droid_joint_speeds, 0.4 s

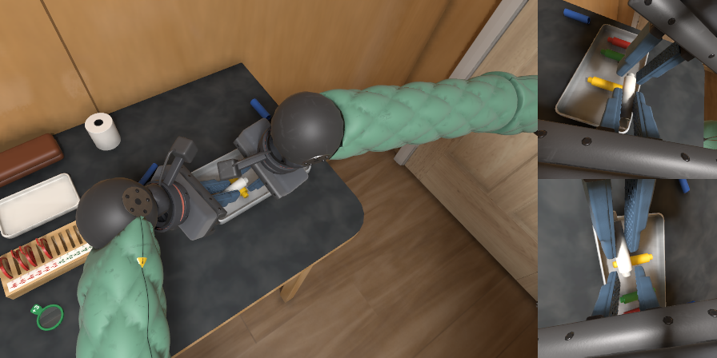R joints 34 77 -28 117 65 -87 -24, 689 -570 895, 35 -14 -93, 75 -55 37, 22. L joints 77 -18 -75 50 -67 72 -66, 719 -534 897, -45 -63 -64, -81 58 0, 16. Torso joints 555. Camera 632 -264 1419, 4 -51 -86, -98 -20 8

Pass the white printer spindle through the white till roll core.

[-0.04, 0.06, 0.01, 0.01, 0.03, 0.05, -0.01, 0.80, 0.00, 0.00, 0.00, 0.01, 0.00, -0.01, 0.01, 1.00, 0.000]
